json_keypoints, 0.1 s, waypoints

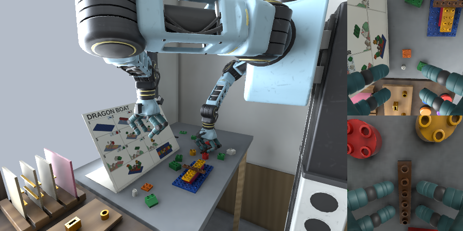R 322 -161 -5, 0 0 -100, 97 -24 0, 25, tips 19 -21 109, 19 21 109, -19 21 109, -19 -21 109. L 399 209 191, 0 0 -100, -100 -2 0, 38, tips 19 27 112, 19 -27 112, -19 -27 112, -19 27 112. Base. Camera 11 646 421, 52 -81 -26, -84 -54 0
{"right": {"points": [322.3, -161.5, 115.0, 300.3, -155.7, -5.0, 344.5, -166.5, -5.0], "thumb": [18.6, -20.7, 108.8], "index": [18.6, 21.0, 108.7], "middle": [-18.6, 21.3, 109.1], "ring": [-18.6, -20.9, 109.0]}, "left": {"points": [399.3, 208.4, 311.4, 369.9, 207.8, 191.5, 428.3, 209.2, 191.4], "thumb": [18.5, 27.5, 111.7], "index": [18.6, -27.2, 112.0], "middle": [-18.6, -27.0, 111.7], "ring": [-18.6, 27.3, 111.9]}, "base": [0.0, 0.0, 0.000]}

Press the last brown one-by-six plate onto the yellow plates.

{"right": {"points": [322.3, -161.5, 115.2, 301.3, -155.8, -4.9, 344.0, -166.3, -4.8], "thumb": [18.6, -18.2, 108.8], "index": [18.6, 18.5, 108.6], "middle": [-18.6, 18.8, 109.1], "ring": [-18.6, -18.5, 109.0]}, "left": {"points": [399.2, 208.6, 311.3, 370.1, 207.8, 191.4, 428.2, 209.7, 191.3], "thumb": [18.5, 27.8, 111.8], "index": [18.6, -27.9, 112.0], "middle": [-18.6, -27.2, 111.8], "ring": [-18.6, 27.6, 112.0]}, "base": [-0.1, 0.2, 0.000]}
